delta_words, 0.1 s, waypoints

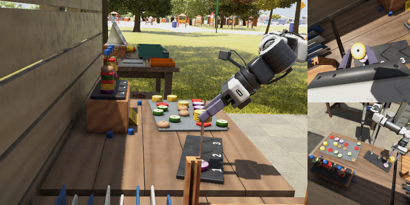R 138 239 789, -71 70 13, 19 0 98, 41. Base. Camera 403, 1 26 97, 100 -3 0

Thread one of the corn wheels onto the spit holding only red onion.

R left 1 down 29 tipright 1 close 5 B500500500
